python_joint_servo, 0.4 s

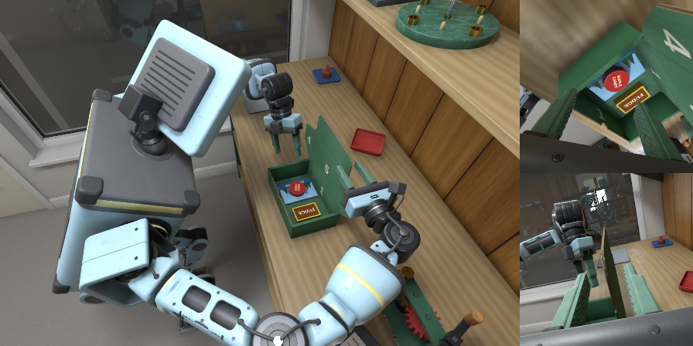R joints 133 49 -96 77 4 64 93, 601 -162 256, -2 100 0, 100 2 -1, 40. L joints 130 31 -77 101 -78 82 -69, 513 48 139, 6 -39 -92, 63 -70 33, 67. Torso joints 297. Base. Camera 286 -560 816, 14 62 -77, 97 -26 -4
right.servo_j([2.313, 0.859, -1.669, 1.342, 0.069, 1.114, 1.627])
right.gripper.move(0.040)
left.servo_j([2.271, 0.546, -1.349, 1.765, -1.355, 1.427, -1.196])
left.gripper.move(0.067)
torso.move(0.297)
base.move(0.000, 0.000, 0.000)

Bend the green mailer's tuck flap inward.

right.servo_j([2.313, 0.859, -1.669, 1.341, 0.069, 1.114, 1.627])
left.servo_j([2.196, 0.822, -1.273, 1.991, -1.421, 1.198, -0.754])
